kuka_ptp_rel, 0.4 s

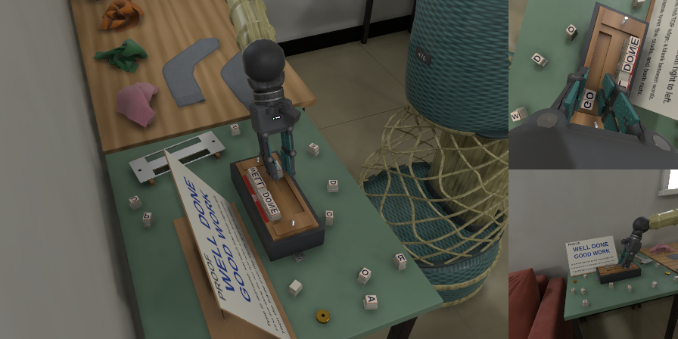R joints 100 22 81 104 102 59 -11, 674 179 94, 1 42 -91, 100 0 1, 26. Torso joints 486. Camera 973 863 822, -24 -67 -70, -94 35 -2

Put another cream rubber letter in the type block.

PTP_REL {A1 1.45, A2 -2.69, A3 1.48, A4 -1.55, A5 2.80, A6 4.39, A7 -8.31}
